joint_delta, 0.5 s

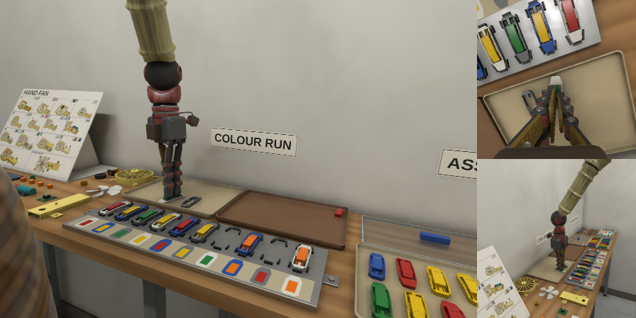R joints -16 37 30 82 -6 33 -141, 613 149 37, -1 -7 -100, 29 95 -7, 2. Torso joints 288. Base. Camera 85 -257 267, 90 38 -22, 40 -92 4

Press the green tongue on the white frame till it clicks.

R500520508492496486505498 B500500500
